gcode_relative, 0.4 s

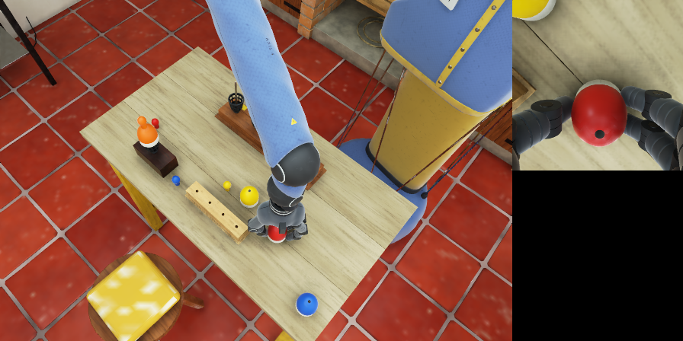R 720 72 28, 0 0 -100, -83 56 0, 42, tips 0 -33 177, 15 31 178, -15 32 178. Base. Camera 981 293 992, -30 -36 -88, -80 60 2

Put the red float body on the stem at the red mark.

G91 G1 X-27.7 Y-15.7 Z58.5 A0.0 B0.0 C0.0 S27.8
